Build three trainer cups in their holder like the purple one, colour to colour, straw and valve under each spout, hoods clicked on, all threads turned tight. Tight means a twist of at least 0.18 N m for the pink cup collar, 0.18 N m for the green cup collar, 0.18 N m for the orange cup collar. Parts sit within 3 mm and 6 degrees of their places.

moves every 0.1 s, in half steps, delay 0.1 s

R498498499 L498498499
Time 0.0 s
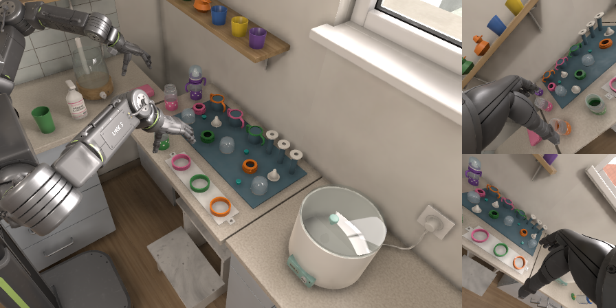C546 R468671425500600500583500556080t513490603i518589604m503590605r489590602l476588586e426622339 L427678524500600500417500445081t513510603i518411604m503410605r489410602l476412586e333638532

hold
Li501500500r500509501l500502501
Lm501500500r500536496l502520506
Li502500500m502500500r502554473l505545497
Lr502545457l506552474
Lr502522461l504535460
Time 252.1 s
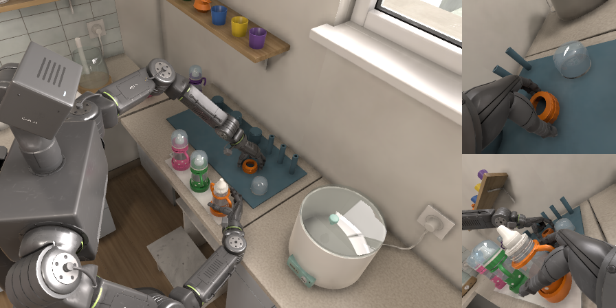C546 R505739430437514577577500563080t512492604i518587605m503588605r490588602l477585587e468718325 L533751478500600500400500506070t513502605i520420605m505420605r492466555l482467550e450663491

hold
Rt500509501i500493501m500495500r500494500l500495503 Lt500495500i500507500m501505500
Rt500514501i500488501m500489500r500488500l500490504 L497496498500498500500t500489500i500513500m501511500
Rt500514501i500488500m500488500r500487500l500490504 Lt500488500i500513500m500512500
Rt500511500i500490500m500488500r500488500l500491502 Lt500489500i500513500m500512500
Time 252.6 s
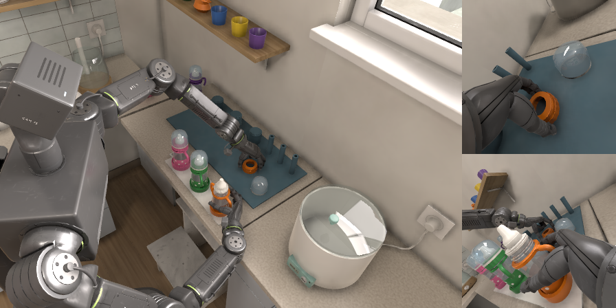C546 R505739430437514577577500563070t513499605i518581606m503583605r490582602l477580590e468718325 L533751478500600500400500506060t513498605i520426605m505424605r492466555l482467550e449663491

Rt500511500i500491500m500488500r500488500l500490501 Lt500497500i499502500m500501500
Rt500502500m500488500r500488500l500488500 L498494496t501486500i499505500m500504499r500500499l500500499
Rt500505500i499500500m500500499r499500500l500499500 L497476493501498498500t501475498i499509499m500507498r500500497l501500498
R497498498t501517498i499498499m500501499r499500500 L493452488501496498500t502473497i499512499m500510498
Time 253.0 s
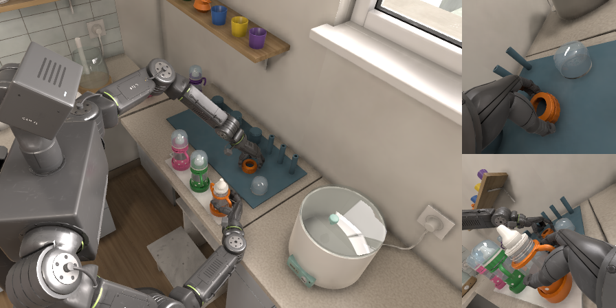C546 R505739430437514577578500563053t513505605i518571606m503571606r490570602l477567592e468718325 L533751478500600500400500505055t513497605i520429605m505429606r492466555l482467550e449663491

Rt502527496i499494499m500499499r500499500l500505500 L481432471500492500500i499514499m500511498l501500498
Rt501527495i500489499m500495499l500501500 L467422452500490500500m500512498r500500498l501500498
Rt500525496i500485499m500491499 L457418431500488500500r500500498
Ri500484499m501490499 L449418418500488500500r500500498l500500498
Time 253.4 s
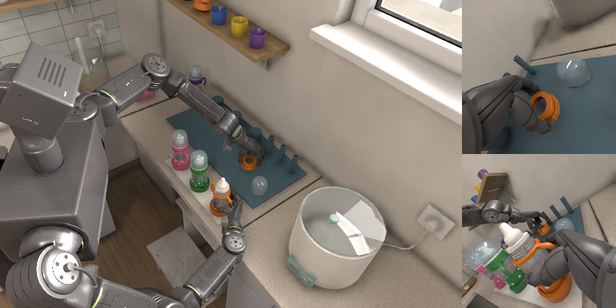C546 R505739430437514577577500563052t514509604i517574605m503574605r489573602l477570592e468718325 L530741474500600500400500501053t513494605i521429605m506429605r492466552l483467547e444660494

L446418411500488500500
Rt499525495i500485499 L444418408501488503500t502474496r500500498l500500498
L442418407501488503500
L442418407499488502500e505476496
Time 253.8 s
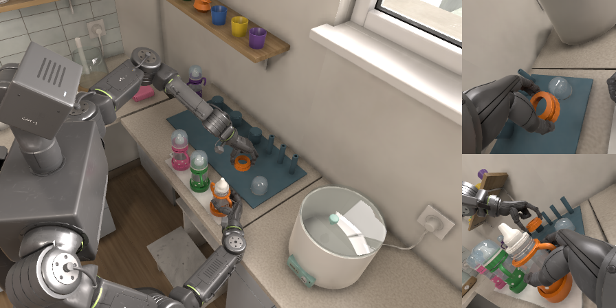C546 R505739430437514577577500563051t513508605i518572605m504572605r489572602l477570592e468718325 L522728460501600500400501494053t513494605i521429605m506429605r492466550l482467545e438657497

Re507498497 L442420407499488502500r500499498l500499499e513472494
L442424407499488502500
L444438410501488503500
L449456418501490503500
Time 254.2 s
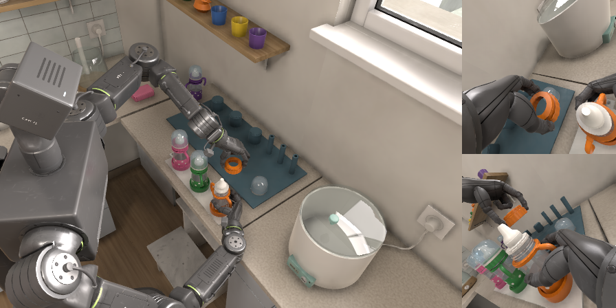C546 R505739430437514577577500563051t512508604i518572605m504572605r490572602l477570592e469718325 L513714444501600500401501486053t513494605i521429605m506429605r492466548l482466544e439653496

L459484435501492503500
L468510450499494502500
L479538470
L488552482500498500500
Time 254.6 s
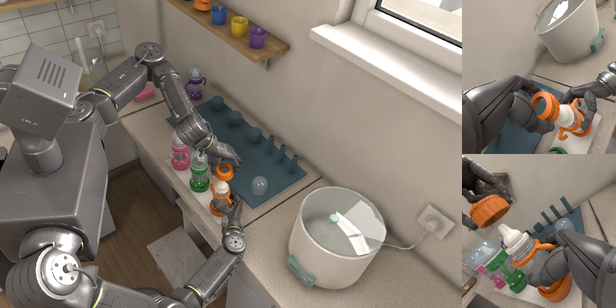C546 R505739430437514577577500563051t512508604i518572605m504572605r490572602l477570592e469718325 L505710432500600500402500480053t513494605i521429605m506429605r492465548l482466544e447652493

L494544491
hold
hold
hold
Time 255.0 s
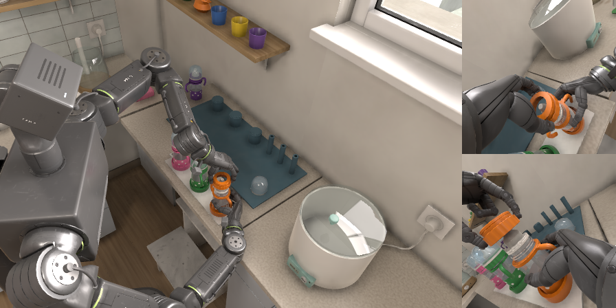C546 R505739430437514577578500563051t512508604i518572605m504572605r490572602l477570592e469718325 L504717431500600500402500480053t513494605i521429605m506429605r492465548l482466544e448655492

hold
L500514500e505502496
L500530500e508506496
L500536500
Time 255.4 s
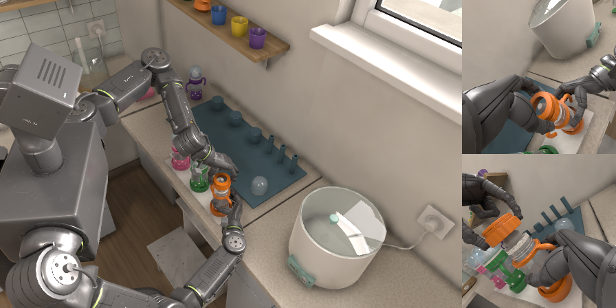C546 R505739430437514577577500563051t512508604i518572605m504572605r490573602l477570592e469718325 L504718431500600500402500480053t513494605i521429605m506429605r492465548l482466544e449655492

L498532499
L498526499
L497524498
hold
